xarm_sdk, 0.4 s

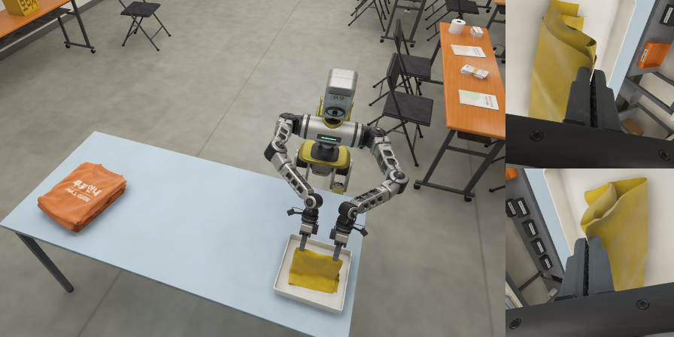R 660 -28 154, 58 -4 -82, -81 6 -58, 2. L 670 113 155, 57 -4 -82, 82 -6 58, 3. Base. Camera 1451 -42 1430, -67 -17 -72, -26 97 1
right.set_servo_cartesian([659.7, -28.1, 153.9, -144.8, -0.1, -94.1])
right.set_gripper_position(13)
left.set_servo_cartesian([669.7, 113.3, 155.1, 144.9, -0.1, 85.9])
left.set_gripper_position(21)
base.move(0.0, 0.0, 0.0)

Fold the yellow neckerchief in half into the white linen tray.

right.set_servo_cartesian([629.2, -25.9, 116.0, -149.5, 0.0, -94.0])
right.set_gripper_position(0)
left.set_servo_cartesian([639.8, 116.0, 116.6, 149.4, -0.1, 86.0])
left.set_gripper_position(12)
base.move(0.1, 0.0, 0.0)
